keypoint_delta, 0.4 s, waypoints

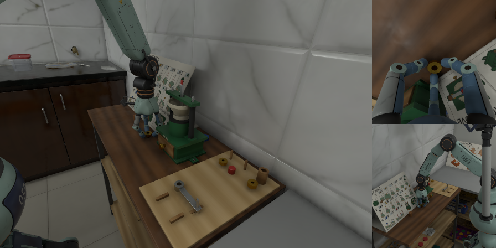R -135 373 651, 0 100 0, 66 0 75, 33, tips 0 -24 147, 21 13 147, -21 12 147. Base. Camera 394, 2 45 89, 100 -4 0

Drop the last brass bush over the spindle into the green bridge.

R500500500514500516486500484t500507498i493496498m506497498
